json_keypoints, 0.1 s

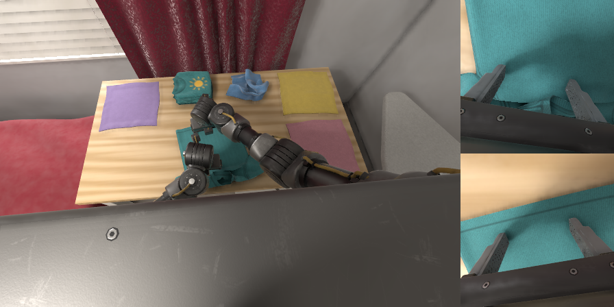R 560 51 868, 25 5 -97, 19 -98 0, 90. L 385 61 873, 17 0 -98, 0 -100 0, 90. Base. Camera 109 -6 1617, 40 -4 -91, -9 -100 0
{"right": {"points": [530.1, 45.1, 984.1, 549.4, 105.2, 868.1, 570.6, -3.1, 868.0]}, "left": {"points": [364.3, 61.1, 990.9, 385.1, 5.9, 872.7, 385.3, 116.1, 872.7]}, "base": [0.0, 0.0, 0.000]}

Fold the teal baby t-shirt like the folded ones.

{"right": {"points": [530.0, 44.7, 981.6, 549.3, 104.8, 865.6, 570.5, -3.5, 865.5]}, "left": {"points": [363.9, 61.2, 987.2, 385.0, 6.1, 869.1, 385.1, 116.2, 869.0]}}
